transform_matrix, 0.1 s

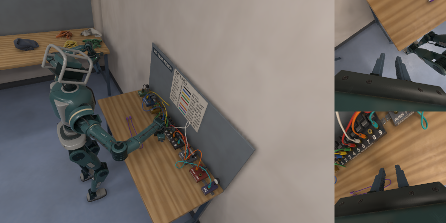R 484 -419 203, 25 8 -97, -33 -93 -16, 27. L 312 416 283, 19 -22 -96, -73 -68 1, 27. Base. Camera -49 -1116 1344, 44 56 -70, 85 -50 13
right matrix: 0.910 -0.331 0.250 0.484 -0.359 -0.930 0.075 -0.419 0.208 -0.158 -0.965 0.203; gripper: 0.027
left matrix: 0.652 -0.734 0.190 0.312 -0.702 -0.679 -0.217 0.416 0.288 0.008 -0.958 0.283; gripper: 0.027
base: 0.000 0.000 0.000

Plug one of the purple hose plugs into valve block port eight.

right matrix: 0.846 -0.504 0.175 0.474 -0.529 -0.834 0.158 -0.369 0.066 -0.226 -0.972 0.201
left matrix: 0.653 -0.734 0.190 0.312 -0.700 -0.680 -0.219 0.415 0.289 0.010 -0.957 0.283
